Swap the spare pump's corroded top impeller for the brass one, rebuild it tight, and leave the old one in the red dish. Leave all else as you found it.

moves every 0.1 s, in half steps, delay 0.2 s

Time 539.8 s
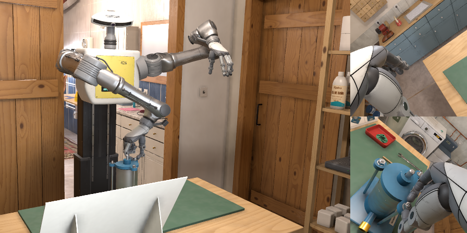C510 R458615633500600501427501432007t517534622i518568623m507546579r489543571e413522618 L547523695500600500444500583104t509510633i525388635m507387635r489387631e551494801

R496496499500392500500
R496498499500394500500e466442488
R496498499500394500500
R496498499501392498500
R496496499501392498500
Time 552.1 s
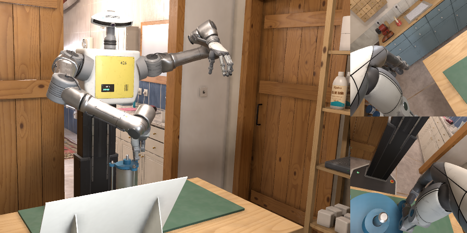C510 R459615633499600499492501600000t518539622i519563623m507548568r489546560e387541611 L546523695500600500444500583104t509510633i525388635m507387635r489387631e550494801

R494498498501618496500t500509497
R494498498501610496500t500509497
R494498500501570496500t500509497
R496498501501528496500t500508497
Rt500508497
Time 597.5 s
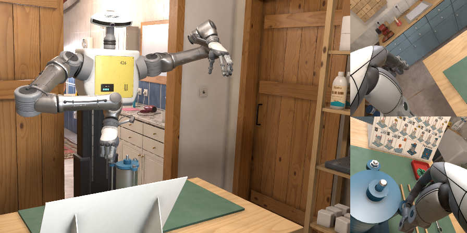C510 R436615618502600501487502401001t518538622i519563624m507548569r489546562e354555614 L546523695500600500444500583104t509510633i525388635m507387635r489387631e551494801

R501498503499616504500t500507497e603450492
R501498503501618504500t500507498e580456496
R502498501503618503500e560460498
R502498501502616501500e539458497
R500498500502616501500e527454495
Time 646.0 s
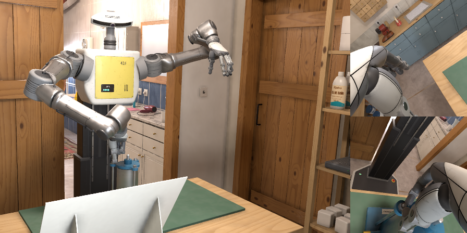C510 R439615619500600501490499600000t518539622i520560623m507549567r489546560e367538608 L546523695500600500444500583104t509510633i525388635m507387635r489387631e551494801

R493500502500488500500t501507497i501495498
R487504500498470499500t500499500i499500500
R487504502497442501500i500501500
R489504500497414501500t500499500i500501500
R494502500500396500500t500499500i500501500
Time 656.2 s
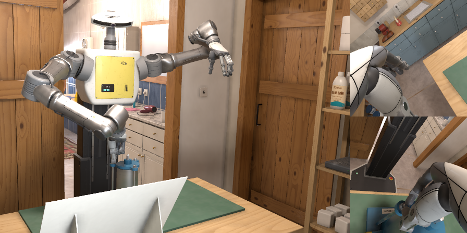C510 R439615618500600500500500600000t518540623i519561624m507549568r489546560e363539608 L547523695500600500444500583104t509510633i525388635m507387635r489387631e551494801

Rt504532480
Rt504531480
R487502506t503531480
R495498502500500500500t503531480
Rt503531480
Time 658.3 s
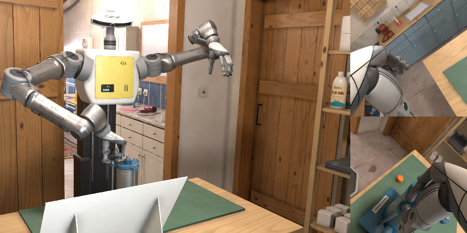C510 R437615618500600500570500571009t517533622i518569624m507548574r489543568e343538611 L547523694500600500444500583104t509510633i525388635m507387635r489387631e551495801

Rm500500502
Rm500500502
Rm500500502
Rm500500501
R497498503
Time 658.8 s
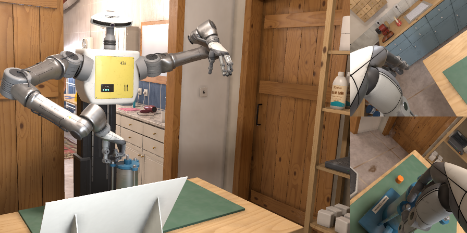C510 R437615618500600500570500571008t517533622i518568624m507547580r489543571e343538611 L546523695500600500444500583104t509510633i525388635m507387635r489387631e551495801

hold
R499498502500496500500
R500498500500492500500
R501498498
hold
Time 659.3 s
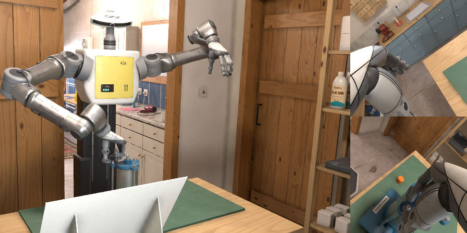C510 R437615618500600500569500572008t517533622i518568624m507547580r489543571e343538611 L546523695500600500444500583104t509510633i525388635m507387635r489387631e551495801

hold
hold
Rt500501500i500498500
Rt501504500i501495500
hold
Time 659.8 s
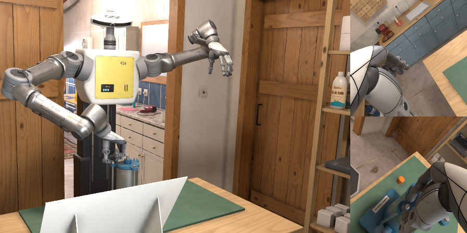C510 R437615618500600500567500574008t517533622i518568624m507547580r489543571e344538611 L546523695500600500444500583104t509510633i525388635m507387635r489387631e551495801

Rt501504500i501495500
Rt500504500i500495500
Rt501504501i499500500
Rt500499500i500499499
Rt501511495i503487493m500500498r500500499
Rt501507497i502490496m500500497r500500497
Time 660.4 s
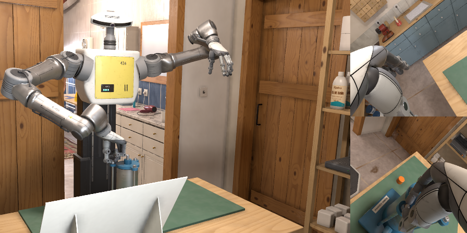C510 R437615618500600500567500574001t518538623i519564624m507547580r489543571e344538611 L546523695500600500444500583104t509510633i525388635m507387635r489387631e551495801

Rt500504499i500495498m500500497
Rt500504499r500501498
Rt500505498m500500499
Rt500505498m500500499
hold
R497500501500506500500
R497500501500522500500
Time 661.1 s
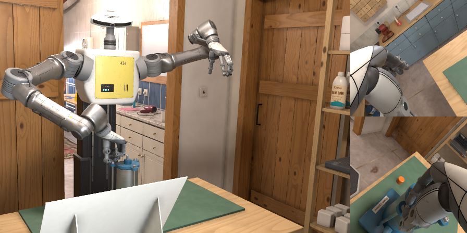C510 R437615618500600500567500574000t518538622i519562623m507547576r489544568e344538611 L546523695500600500444500583104t509510633i525388635m507387635r489387631e551495801

R497500501500534500500
R497500501498538499500
R497500501498532499500
R497500501501518498500
Rt500507498i501494498r500500499
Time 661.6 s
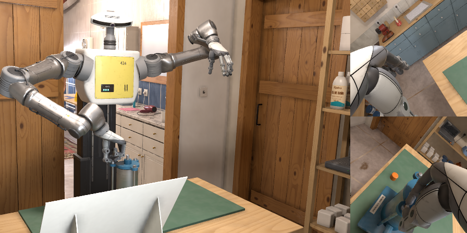C510 R437615618500600500581500559000t518538622i519562623m507547576r489544568e340536612 L546523695500600500444500583104t509510633i525388635m507387635r489387631e551495801

hold
Rt500508497i501493497m500500499
R497498501t500509497i501492497
Rt501510496i502492496r500500499
Rt501511496i502491496m500500499
Rt501511496i502490495
Rt501507497i501493497
R499502504500498500500t500502499i500498499
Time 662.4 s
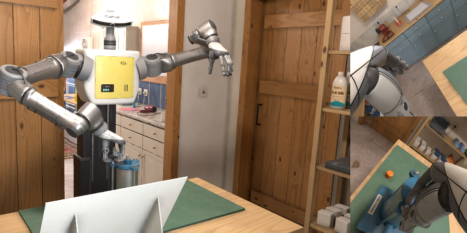C510 R437615618501600501585499552000t518539622i519562624m507547575r489544566e338536612 L546523695500600500444500583104t509510633i525388635m507387635r489387631e551495801

Rt500499500i500501500m500500501
Rt500499500
R497496501499496502500t500499500i500502500
R497474501500484500500t500498500
R499450502498466499500t499496500i499504500
R499436502498434499500t499494500i499507500m500500502r500500502
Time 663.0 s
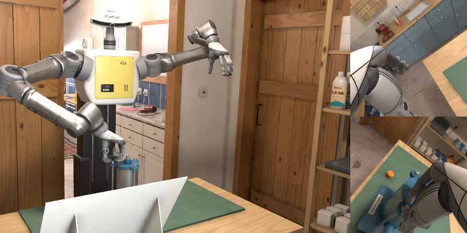C510 R437615618500600500584500554001t518537622i519563624m507547575r489544566e338536612 L546523695500600500444500583104t509510633i525388635m507387635r489387631e551495801

R505432504500408500500t499496500i499506500m500500503r500499504
R518438515501394503500
R534452525499392502500m500500503r500500503
R547472536499392502500
R555488543499392502500r500500501
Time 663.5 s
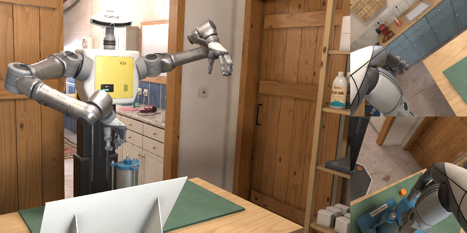C510 R438600619501600500537500593010t517532622i518570623m507547578r489543569e351532608 L546523695500600500444500583104t509510633i525388635m507387635r489387631e551495801

R558496546499392504500
R556500545499392504500
R552508544497392501500e644484532
R545518539498398499500e632466536
R527528525497412501500e601464533
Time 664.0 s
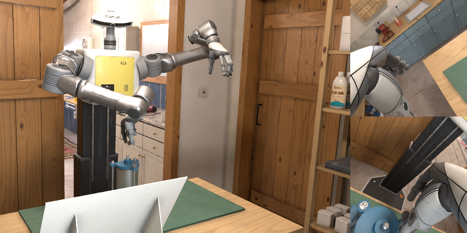C510 R452597629501600501445500583010t517532622i518570623m507547580r489543571e387531609 L547523695500600500444500583104t509510633i525388635m507387635r489387631e551494801

R509530510497434501500e565470525
R497520501500464500500e533480514
R496506501500488500500
hold
hold
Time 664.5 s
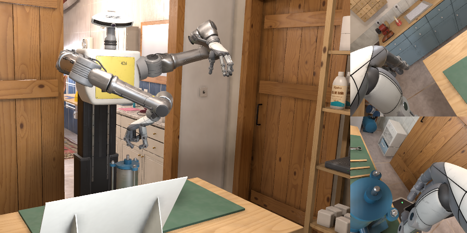C510 R459604634500600501405500530010t517532622i518570623m507547580r489543571e408524615 L547523695500600500444500583104t509510633i525388635m507387635r489387631e551495801

R496516499t500501500i500498500
R496532499t500503500i500496499
R496542501t500500501i500499500
R496540501t500503499i500497499
R496530501t500500501i500500501
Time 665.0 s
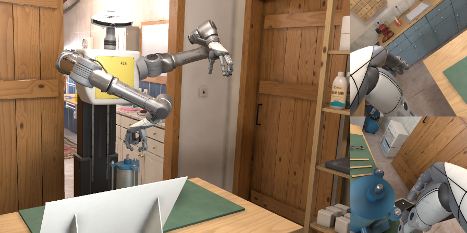C510 R459606634500600500405500530010t517532622i518569623m507547580r489543571e409525616 L546523695500600500444500583104t509510633i525388635m507387635r489387631e551495801

R496518501
R496512501t500499501
R497510501
hold
hold
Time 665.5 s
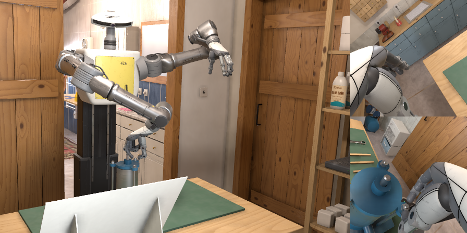C510 R459615634500600500405500530008t517533623i518568624m507547580r489543571e410530617 L546523695500600500444500583104t509510633i525388635m507387635r489387631e551495801

hold
hold
hold
R496498499
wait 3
Rt501504500i501496500
Rt501506500i501495500
R497498503i500494500
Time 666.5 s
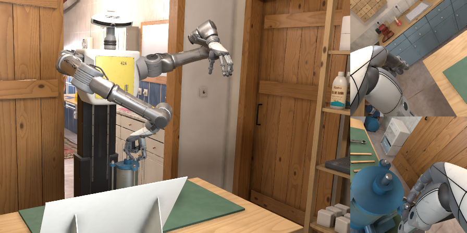C510 R459615633500600500405500530008t517533623i518568624m507547580r489543571e410530617 L547523695500600500444500583104t509510633i525388635m507387635r489387631e551495801

Rt501506500i500499500
Rt501506498i501494497
Rt502517492i503483490m500500497r500500498
Rt503527486i505474483r500500497
Rt504530484i507472481m500500496r500500497
R496500501t503530484m500500497r500500497
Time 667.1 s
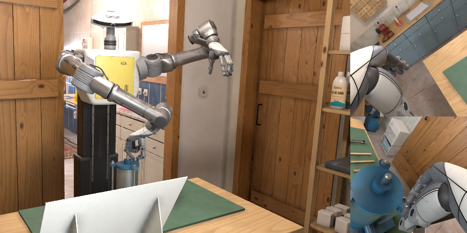C510 R459615633500600500405500530000t518539623i519564624m507547580r489543571e410530617 L547523695500600500444500583104t509510633i525388635m507387635r489387631e551495801

Rt503530483m500500497r500500497
Rt503531483m500500497r500500497
Rt503531483m500500497r500500497
Rt503531483m500500497r500501497
R496500501498506499500t503531483m500500497r500501497
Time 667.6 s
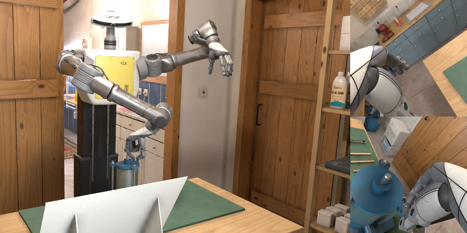C510 R459615634500600500405500530000t518540622i519562623m507547574r489543566e410530617 L547523695500600500444500583104t509510633i525388635m507387635r489387631e551495801

R496500501498520499500t503531483m500500497
R496500499500530500500t503531483m500501497r500501498
R496500499502532501500t503531483
R496500499500532500500t503531483r500501499
R496500499501532498500t503531483r500502499
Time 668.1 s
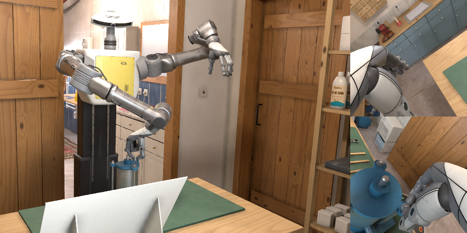C510 R459615634500600500409500541000t518540623i519562623m507547569r489545562e408531616 L547523695500600500444500583104t509510633i525388635m507387635r489387631e551495801

R496500499501526498500t503531483i506473482
Rt503531483
R496500499500504500500t503531483
Rt503531483
Rt503531482
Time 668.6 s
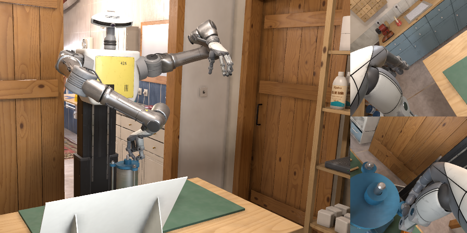C510 R459615634500600500420500560000t518540623i519562623m507548568r489547560e405533615 L546523695500600500444500583104t509510633i525388635m507387635r489387631e551495801

R496502499500502500500t503530482
R496502499500506500500t503530482
R496502499500514500500t503530482
R496502499500524500500t503531483
R496502499498540499500t503531483
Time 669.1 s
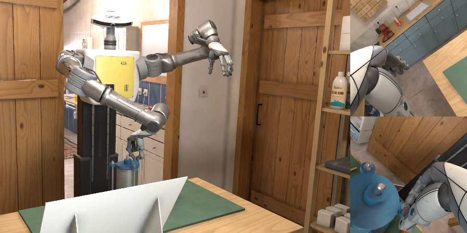C510 R459615634500600500422500563000t518540623i519562623m507548568r489547560e404534615 L546523695500600500444500583104t509510633i525388635m507387635r489387631e551495801

R496502499499556497500t503531482
R496502499501566498500t503530482
R497502497501570498500t503531482
R494502498500570500500t503531482
R494502498500570500500t503531483
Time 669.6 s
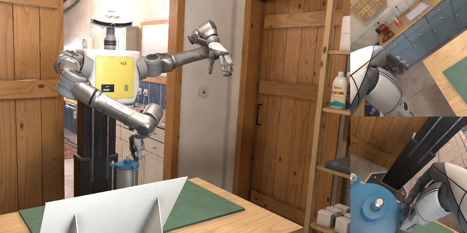C510 R459615633500600500457500590000t518540623i519562623m507548568r489547560e396536612 L546523695500600500444500583104t509510633i525388635m507387635r489387631e551495801

R494502498501570498500t503531482
R494502498501572498500t503531482
R494502498501572498500t503531482
R494502498500572500500t503531482
R494502498500572500500t503531482
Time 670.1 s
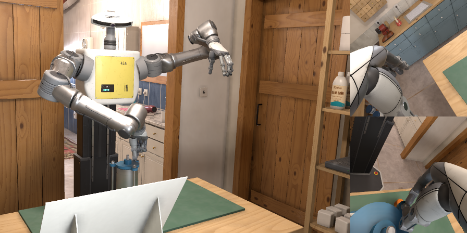C510 R459615633500600499518501598000t518540623i519562623m507548568r489547560e380539609 L546523695500600500444500583104t509510633i525388635m507387635r489387631e551495801

R494502500503572499500t503531482
R494502500501570498500t503531482
R494502500501570498500t503531482
R494502500501570498500t503531482
R493504502500572500500t503531482e494438494
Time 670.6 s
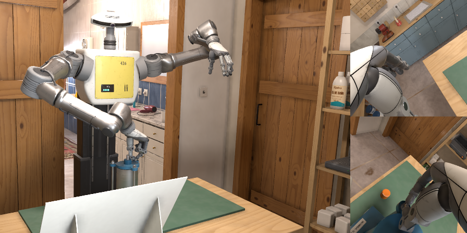C510 R459615632500600500568501574000t518540623i519562623m507548568r489547560e365536608 L546523695500600500444500583104t509510633i525388635m507387635r489387631e551495801

R492504504500556500500t504531482
R492502506503528499500t503531482
R493502508t503531482
Rt503531482
Rt503531482
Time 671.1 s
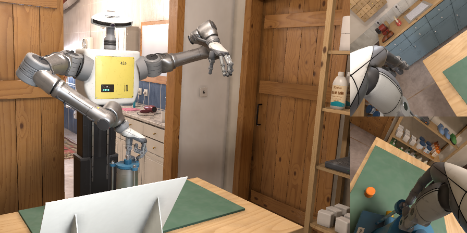C510 R459615631500600500595500532000t518540623i519561623m507548568r489547560e362523606 L547523694500600500444500583104t509510633i525388635m507387635r489387631e551495801

R497498503500500500500t503531482
Rt503531482
Rt503531482
Rt503531482
R497498501t503531481
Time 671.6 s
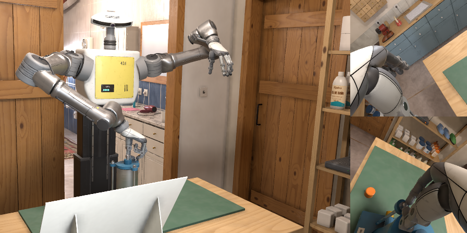C510 R459615631500600500595499532000t518540623i519561623m507548568r489547560e362524607 L546523695500600500444500583104t509510633i525388635m507387635r489387631e551494801

Rt503531481
Rt503531482
Rt503531482
R497498503t502523488i504481489
R495500507t500507497i501494497
R495502509500498500500t500499500i500501500
hold
R495498509499496502500t500499500
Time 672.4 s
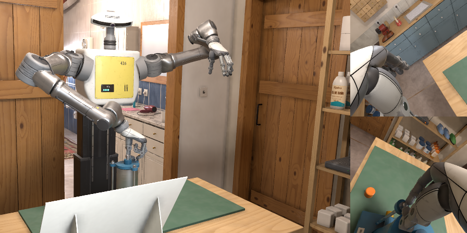C510 R459615631501600500595499532000t518540623i519562623m507548568r489547560e362524607 L546523694500600500444500583104t509510633i525388635m507387635r489387631e551495801

R495482507499486502500t500499500i500501500
R496464505500470500500t500496500i500503500
R496454499500440500500t499492500i499507500m500499504r500498504
R496454499500412500500m500499507r500499505
R500456500500396500500t499496499m500498508r500499506
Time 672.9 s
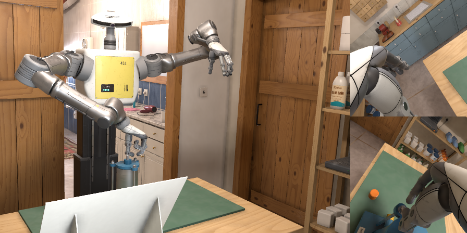C510 R458610632500600500588500547003t517537623i519565623m507548568r489547560e360525607 L546523695500600500444500583104t509510633i525388635m507387635r489387631e551495801

R501456498502394501500m499500507r500499506
R501458490502394501500m499500505r500499505
R502464482499394502500r500498504
R502476471499394502500
R501486462499396504500
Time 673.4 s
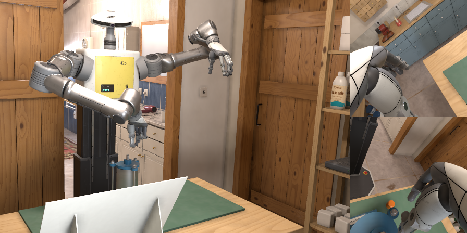C510 R458599630501600500517499599011t517531622i518570623m507547579r489545569e372530607 L547523694500600500444500583104t509510633i525388635m507387635r489387631e551495801

R500494458497396503500m500501501r500500501
R501498456497394501500
R500498458497394503500
R500498458495394502500e577448527
R500498458496394501500e562440524
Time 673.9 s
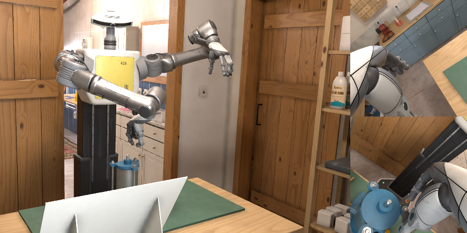C510 R459597620502600502430500571011t517531622i518571624m507547580r489544571e397526611 L547523695500600500444500583104t509510633i525388635m507387635r489387631e551495801

R500500458496394501500e544448520
R499510461496394501500
R497520465496396501500
R497528478496402501500
R497528490496416501500
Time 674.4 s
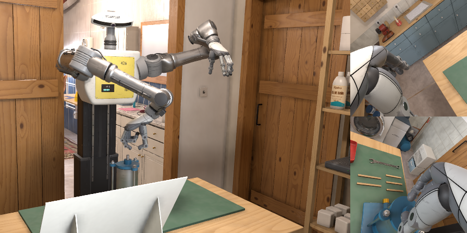C510 R460599610501600501401501485011t517531622i518571624m507547580r489544571e409514616 L547523695500600500444500583104t509510633i525388635m507387635r489387631e551494801

R496518499497450501500
R497504501498482499500
hold
hold
R496516499t500502500i500498500
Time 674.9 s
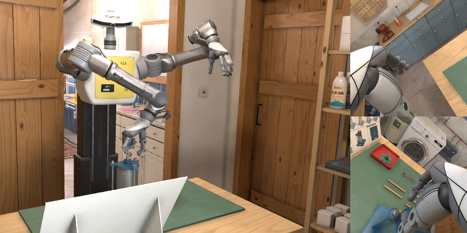C510 R460604608500600500420500440011t517531622i518571624m507547580r489544571e408510616 L546523695500600500444500583104t509510633i525388635m507387635r489387631e551494801

R498534499i500498499
R497542501t500508498i501492497m500500498r500500498
R497538501t500501500i500499500m500500501r499500500
R497528501t500505499i501495499m500500499r500500499
R496520501t499497501i499502502m500500502r500500501
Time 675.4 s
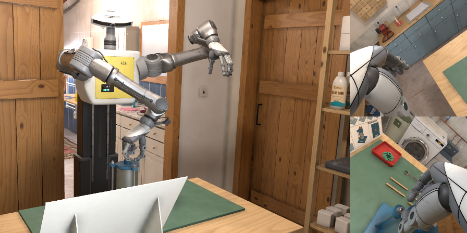C510 R460611608500600500420500441005t517536621i519566622m507547579r489544571e409514616 L547523695500600500444500583104t509510633i525388635m507387635r489387631e551495801

R496512501m500500501
R496508501
R497504501i500501500
hold
hold
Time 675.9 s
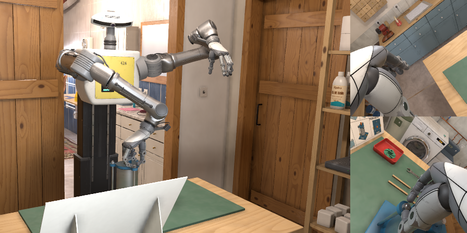C510 R460615608500600500420500441007t517534622i518568624m507547580r489544571e410518616 L546523695500600500444500583104t509510633i525388635m507387635r489387631e551494801

hold
R496498501500516500500
R496498501500532500500
R497500501500546500500
R499500502500552500500
R497498501500536500500
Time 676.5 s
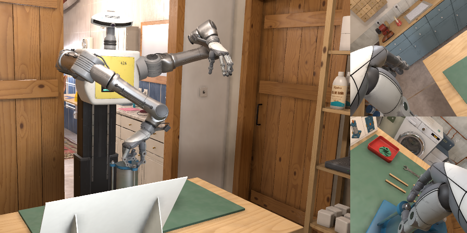C510 R460615607500600500415500447008t517534622i518568624m507547580r489544571e411519617 L546523695500600500444500583104t509510633i525388635m507387635r489387631e551495801

hold
R495498502500502500500
hold
Rt500501500i500498500
Rt501504500i501495500
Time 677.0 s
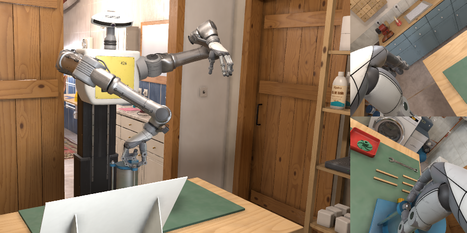C510 R460615608500600500404500473008t517534622i518568624m507547580r489544571e412523617 L547523695500600500444500583104t509510633i525388635m507387635r489387631e551494801

hold
Rt501505500i501495500
Rt501504500i500495500
Rt500501500i500499500
Rt501511496i502489494m500500498r500500499
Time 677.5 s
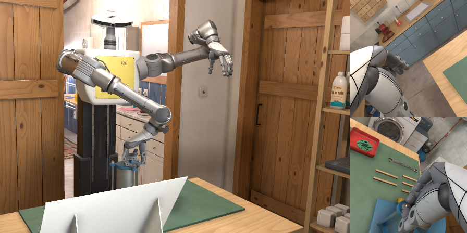C510 R460615608500600500404500473002t518538622i519564624m507547580r489544571e412523617 L547523695500600500444500583104t509510633i525388635m507387635r489387631e551495801

Rt502522490i504479486m500500496r500500497
Rt504530485i506472480
Rt503529485i505474482m500500497r500500497
Rt503530484i505473482m500500497r500500497
Rt504530484m500500497r500500497
Rt504530484m500500497r500500497
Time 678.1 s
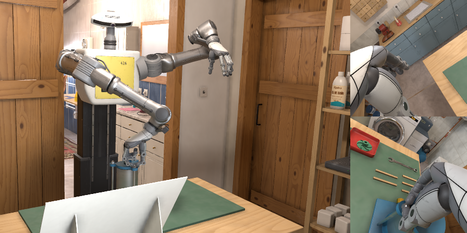C510 R460615608500600500404500473000t518539622i520562623m507547577r489544569e412523617 L546523695500600500444500583104t509510633i525388635m507387635r489387631e551495801

Rt504530484m500500497r500501497
R497500501501504498500t504530484m500500497r500501497
R497500501501510498500t504530484m500500497r500501497
R497502501500520500500t504530483m500500497
R497502501500530500500t504530483m500501498r500501498
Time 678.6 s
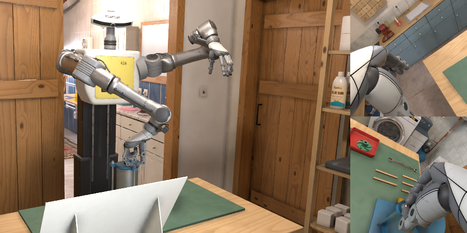C510 R460615608500600500403500474000t518539622i519562623m507547572r489544563e412523617 L547523695500600500444500583104t509510633i525388635m507387635r489387631e551495801

R497502501500548500500t504530483m500501498
R497502501500564500500t504530483m500501499r500502499
R497502501500572500500t504530483m500501499
R497502501500572500500t504530483
R497502501501572498500t504530484
